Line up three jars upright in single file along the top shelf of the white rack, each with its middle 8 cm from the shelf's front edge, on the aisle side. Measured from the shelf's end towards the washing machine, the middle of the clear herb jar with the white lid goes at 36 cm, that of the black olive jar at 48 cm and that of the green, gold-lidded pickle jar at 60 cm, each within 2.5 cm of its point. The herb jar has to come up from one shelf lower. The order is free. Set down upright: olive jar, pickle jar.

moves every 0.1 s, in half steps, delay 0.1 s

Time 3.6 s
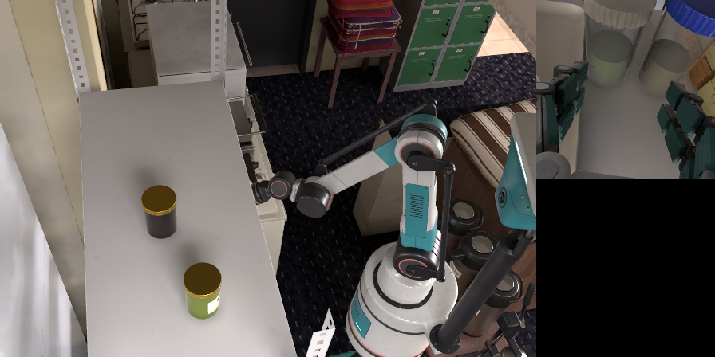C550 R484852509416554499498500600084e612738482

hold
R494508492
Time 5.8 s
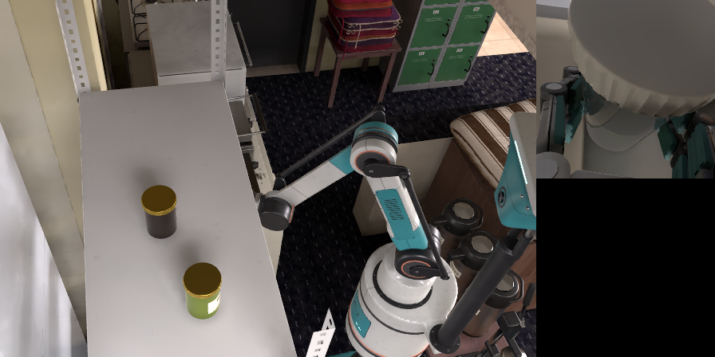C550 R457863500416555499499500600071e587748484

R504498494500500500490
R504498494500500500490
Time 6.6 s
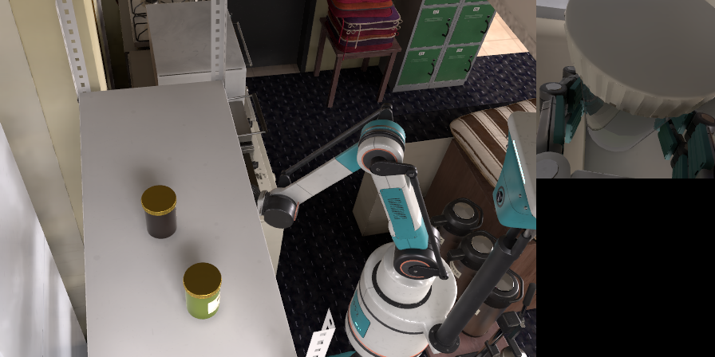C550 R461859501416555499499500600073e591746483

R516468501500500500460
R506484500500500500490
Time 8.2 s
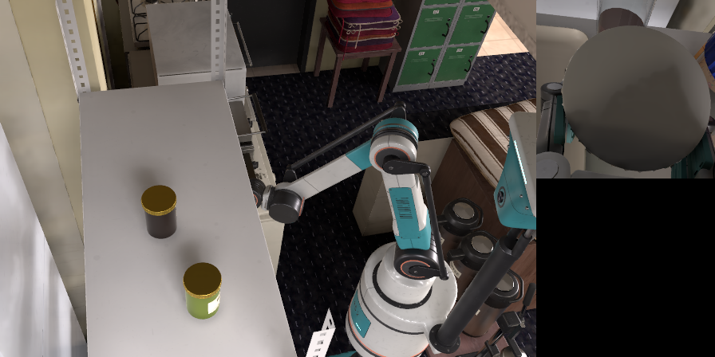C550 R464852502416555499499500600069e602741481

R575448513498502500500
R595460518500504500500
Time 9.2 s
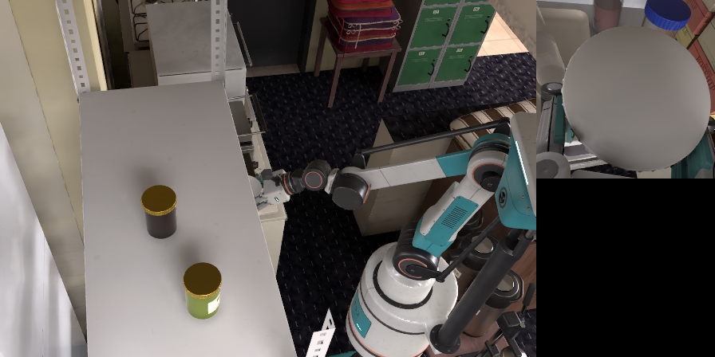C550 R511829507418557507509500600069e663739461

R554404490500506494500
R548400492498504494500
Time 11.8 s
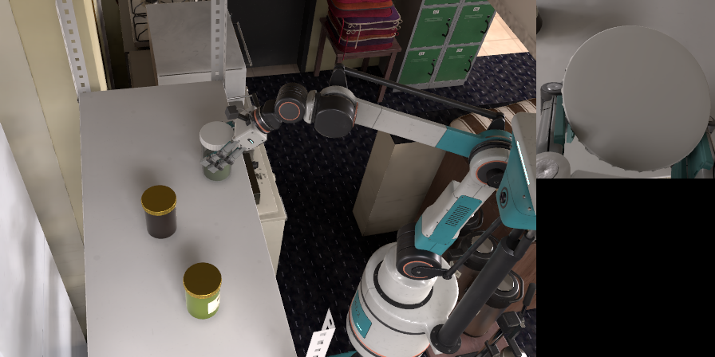C550 R488766492429570500499500600069e651736470

hold
hold
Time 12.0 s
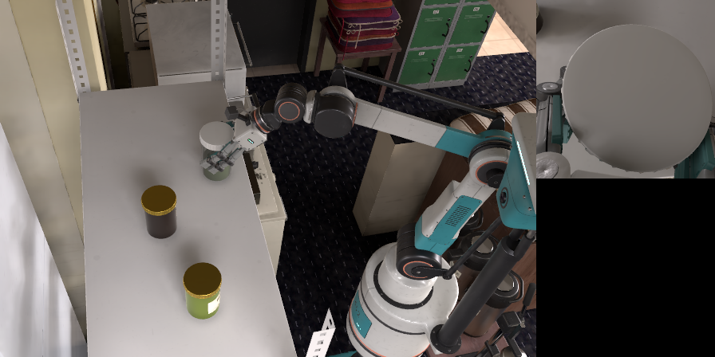C550 R487767491429571499499500600093e651736470

hold
R508494502
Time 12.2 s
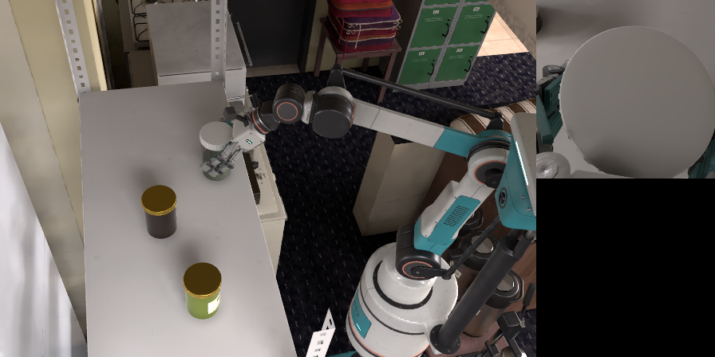C550 R487767491429571499499500600096e651736470

R510480500
R512464501500498502500
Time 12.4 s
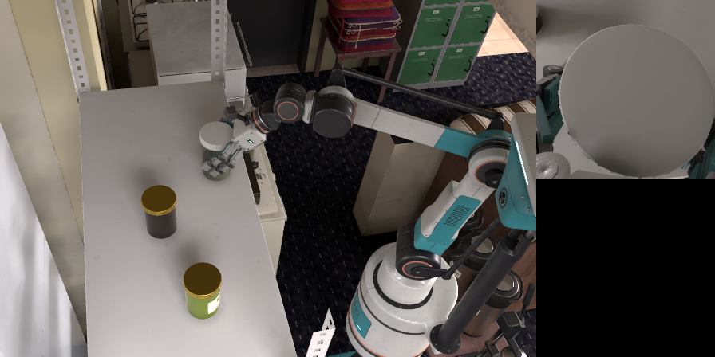C550 R488766492429571499499501600096e651736469

R518442501500496502500
R522422503500496502500
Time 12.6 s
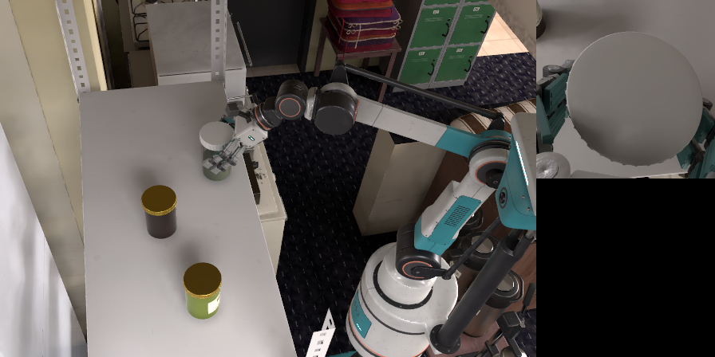C550 R489762492429570498498500600096e652736469

R516408501500494504500
R506404492500492506505
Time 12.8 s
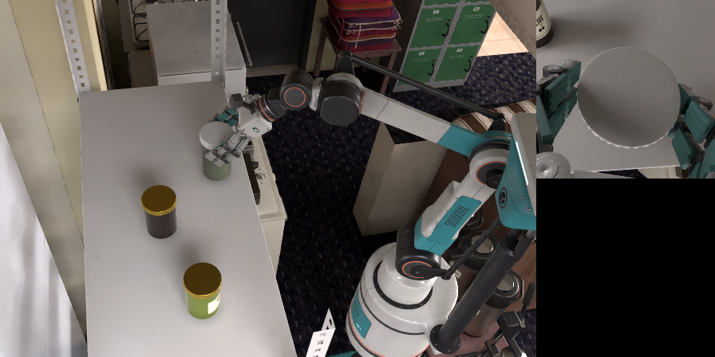C550 R491752492429570497496500600096e651736469

R486420465500488506500
R467444436500484508500
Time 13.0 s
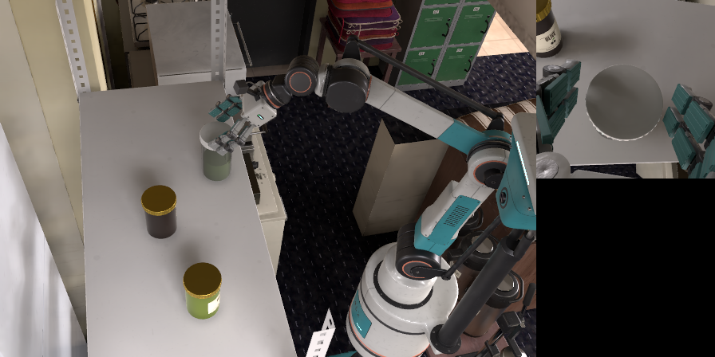C550 R491742490428569495493500600096e647735470

R460474418500484510500
R464500408498486508500
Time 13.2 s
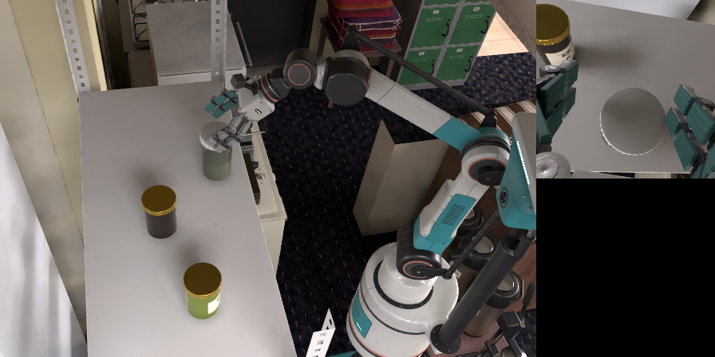C550 R486738482426567490487500599101e644735471

R470520407498488508500
R476534411498488508500
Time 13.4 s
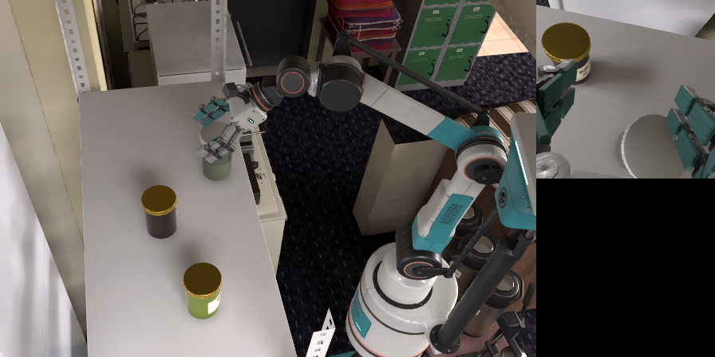C550 R482739472425565486482500598101e643735472

R482544421498490508500
R487548433498492506500
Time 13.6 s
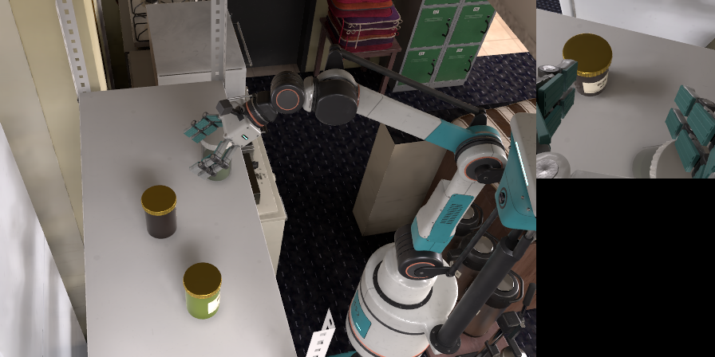C550 R479743462424563483478500598101e644735472

R490540450498494504500
R496528466498494502500
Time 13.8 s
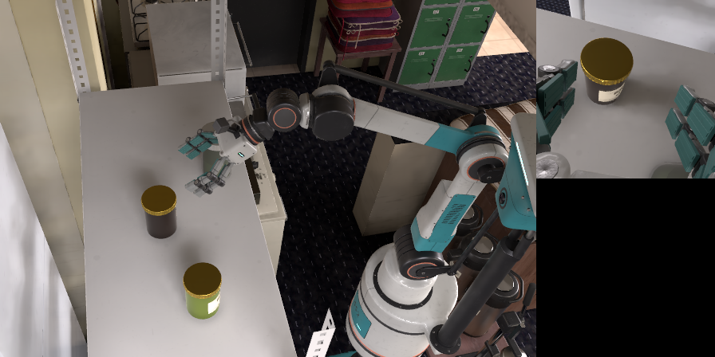C550 R478749455423561481476500597101e644735473

R499514484
hold
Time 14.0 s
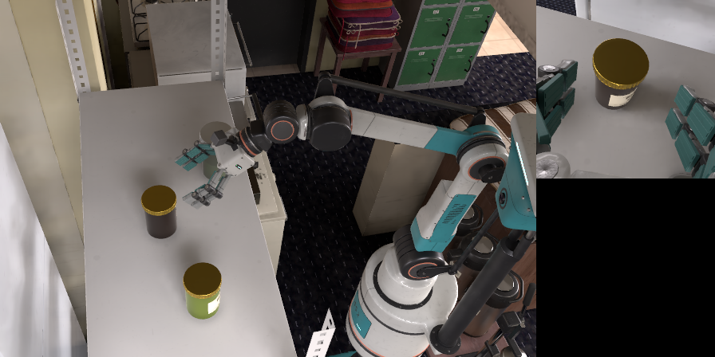C550 R477752452423561479474500597101e644735473

hold
hold
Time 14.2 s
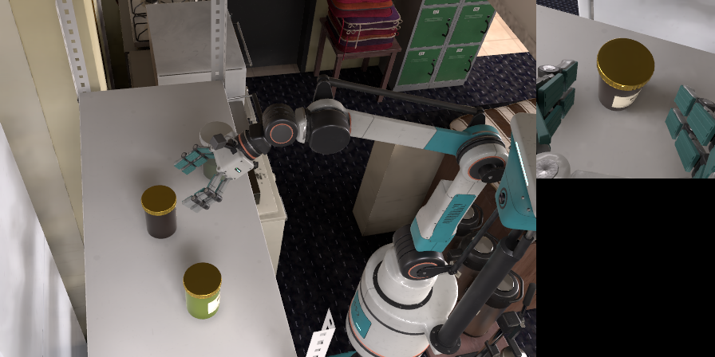C550 R477752452423561479474500597101e644735473

hold
hold
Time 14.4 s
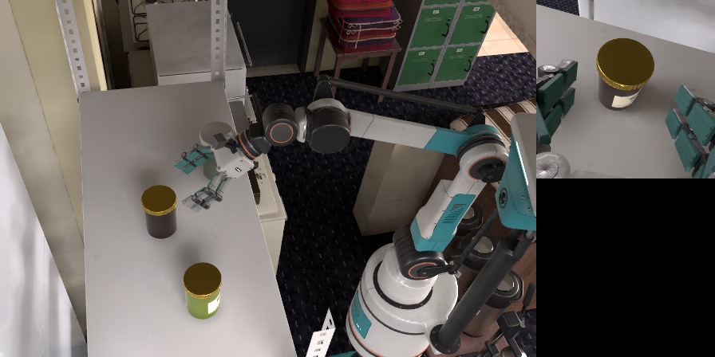C550 R477752452423561479474501597101e644735473

R504496504
hold
hold
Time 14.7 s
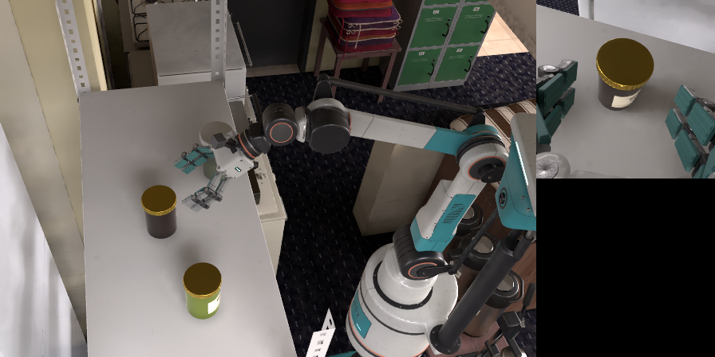C550 R477752452423561479474501597101e644735473

R504498502
hold
R502500502
R492512498
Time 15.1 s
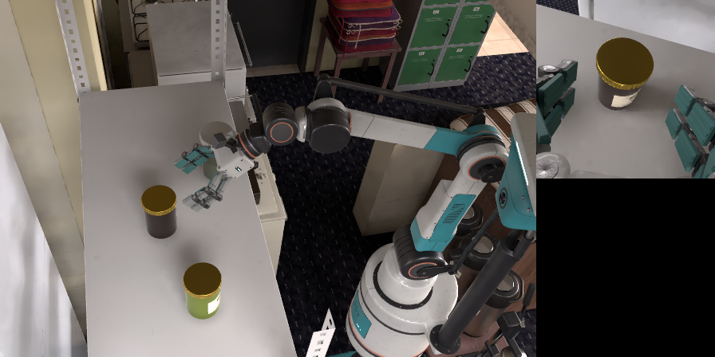C550 R477752452423561479474501597101e644735473

R480528495
R466548490
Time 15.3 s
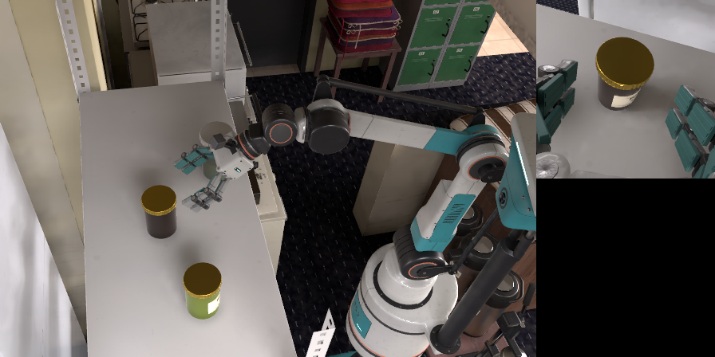C550 R475754452423561479474501597101e642735473

R457562486
R455564486
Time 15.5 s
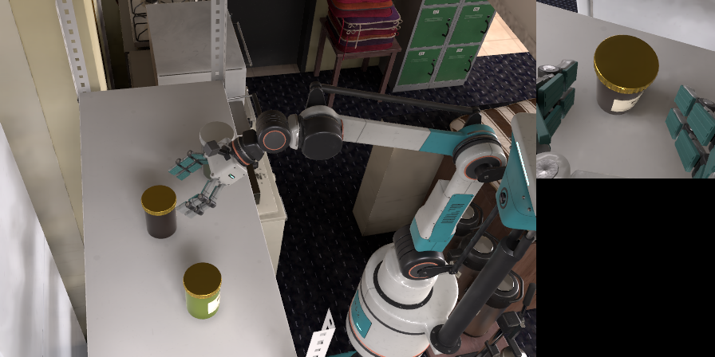C550 R471760450423561479474501597101e638735472

R461558488
R472542491502502502500
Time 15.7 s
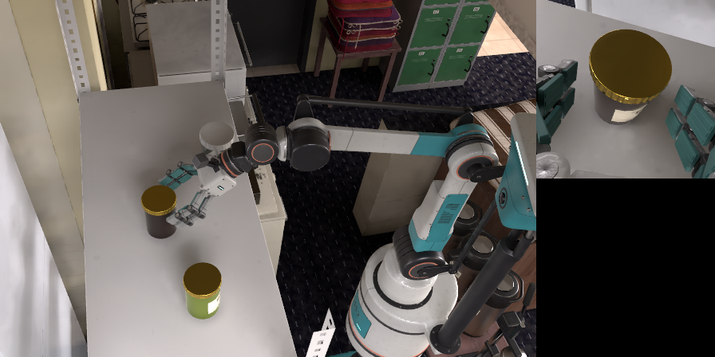C550 R465768448423560479474501597101e634735472

R482528495
R496512498500500500500
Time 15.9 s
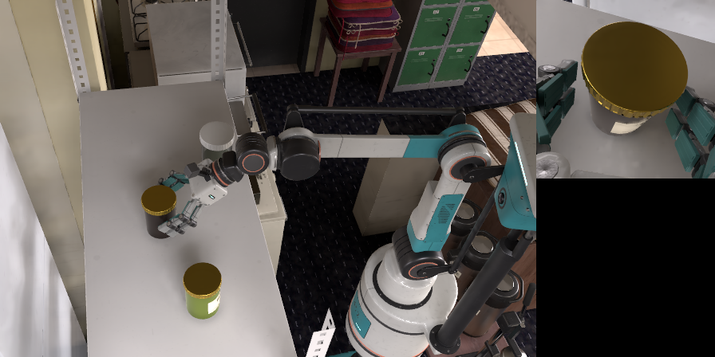C550 R462772447422560480475500597101e632735472

hold
hold
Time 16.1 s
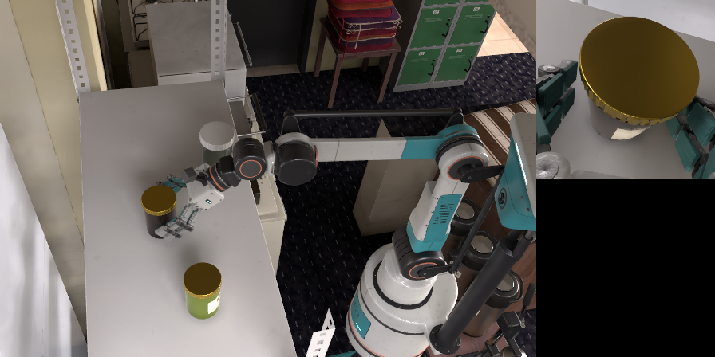C550 R461773447423560480475500597101e632735472

R502498502500500500460
R500498502500500500460
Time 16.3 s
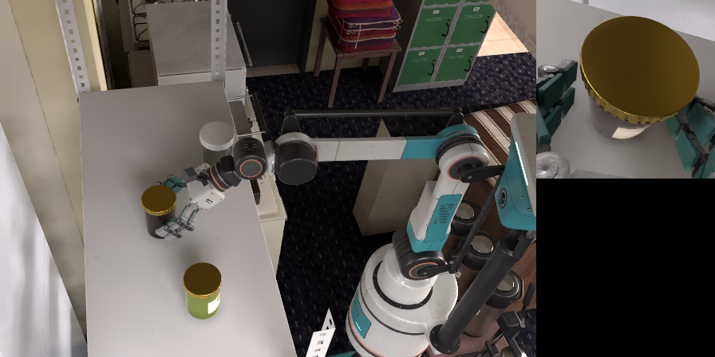C550 R461773447423560480475500597101e632735472

R502498502500500500460
R504498502500500500460
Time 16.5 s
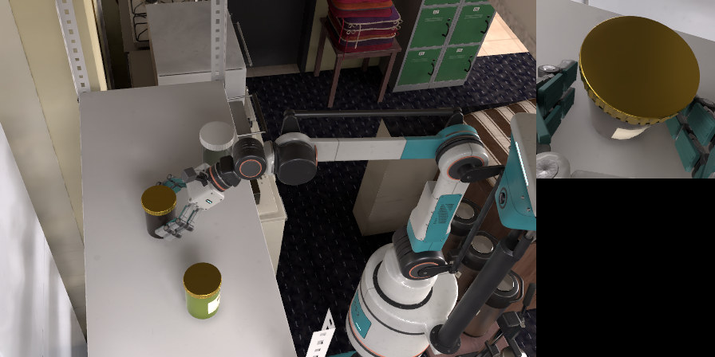C550 R461773447423560480475500597093e631735472

R504496502500500500460
R504496502500500500490
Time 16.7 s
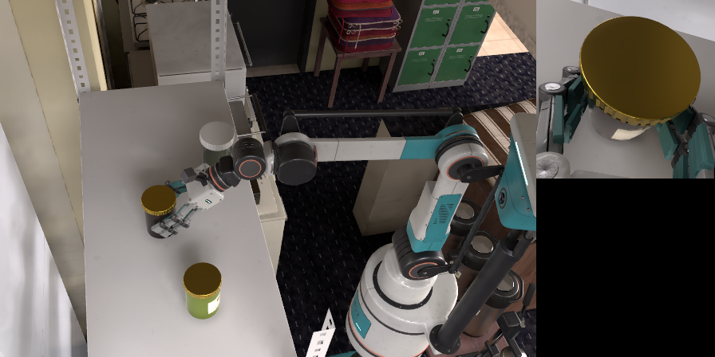C550 R461774447423560480475500597071e632735472

R504494502500500500490
R504480502500500500490
R504464502
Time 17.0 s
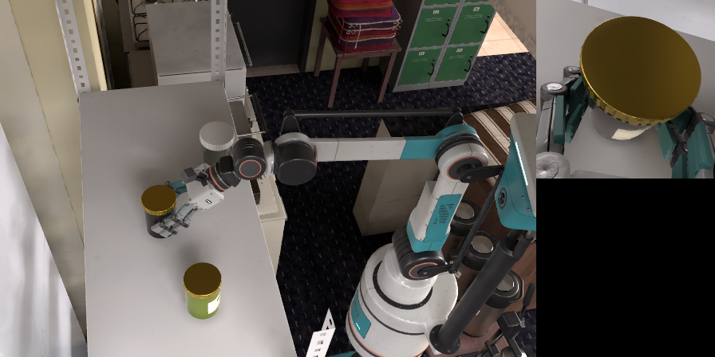C550 R461773447423560480475500597071e632735472

R504456502
R506454502
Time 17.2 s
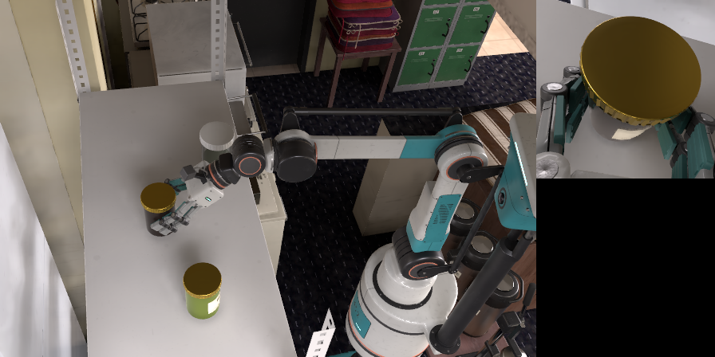C550 R461769447423561480475500597070e631735472

R504470502
R504486502
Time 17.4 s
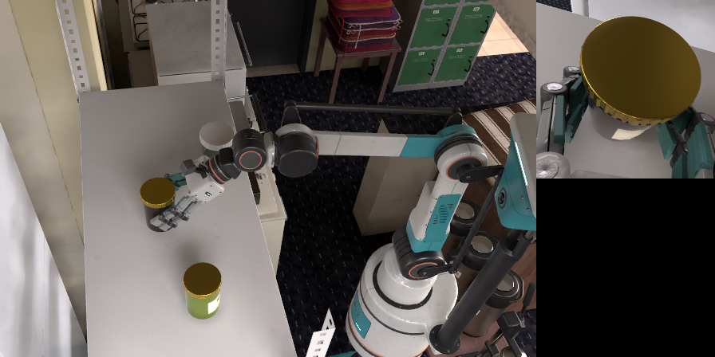C550 R461765447423561480475500597070e631735472

hold
R504496502
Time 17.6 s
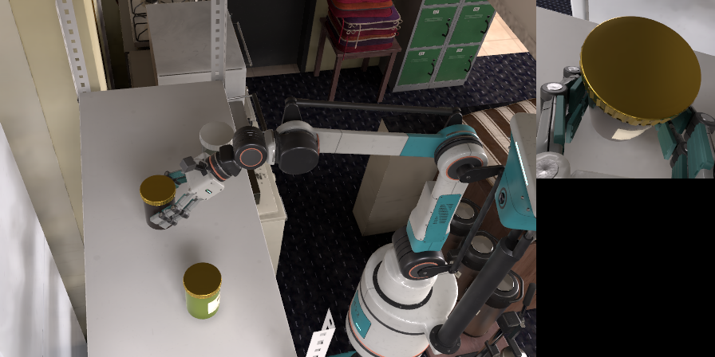C550 R461765447423560480475500597070e631735472

R506496504
R520496509
R537496516498502500500
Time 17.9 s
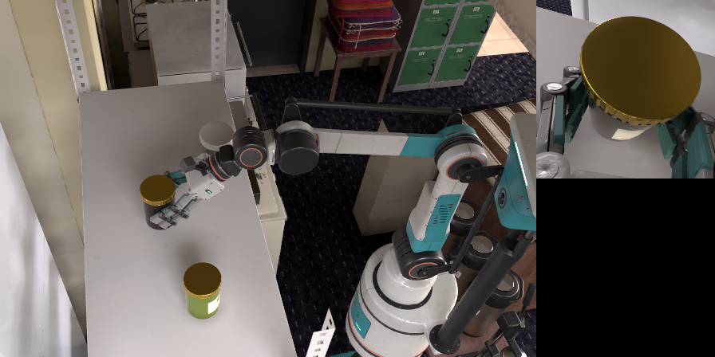C550 R462765447423560480475500597070e633735472

R559494527
R577494534500504500500
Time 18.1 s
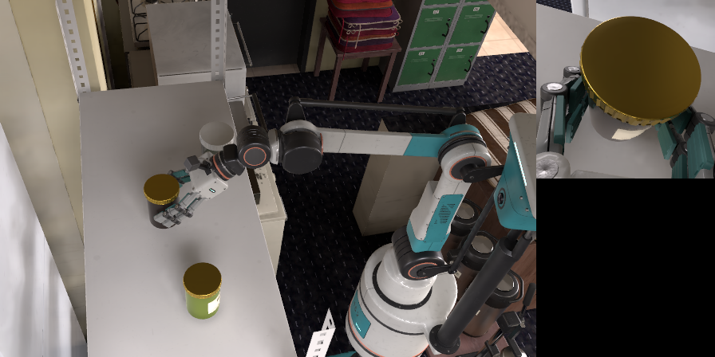C550 R466765449423560480475500597070e639735472

R588498538500506500500
R592502540500506500500
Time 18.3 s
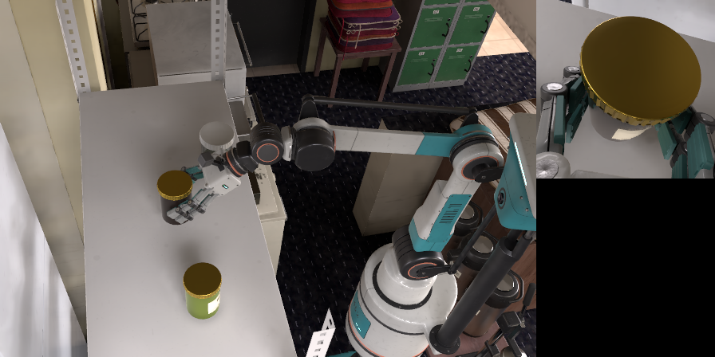C550 R473765452422560481476500597070e643735473

R590508540500506500500
R582514538500506500500
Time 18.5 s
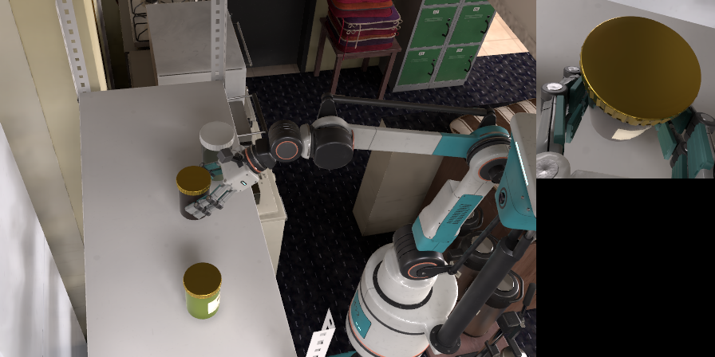C550 R485765457422560483479500598070e658737473

R565522529
R543528520500504500500
